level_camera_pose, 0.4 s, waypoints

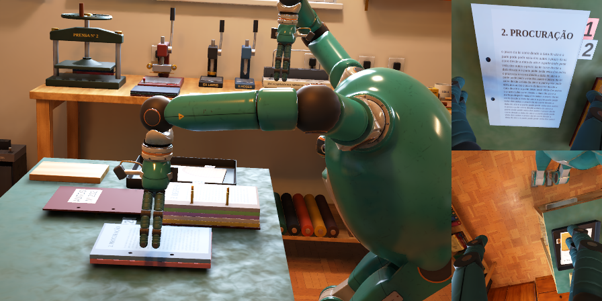R 189 257 1961, 0 100 0, -21 0 -98, 126, tips 0 -75 146, 12 74 147, -12 74 147. L -119 486 1226, -1 100 0, -1 0 100, 126, tips 0 98 129, 12 -97 132, -12 -98 132. Base. Camera 538, 1 25 97, 100 -5 0
R547564740500600500479500402126t500500500i500500500m500500500 L470622557499600500499500600126t500500500i500500500m500500500 B500500500

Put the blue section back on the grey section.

L470628557i500501501
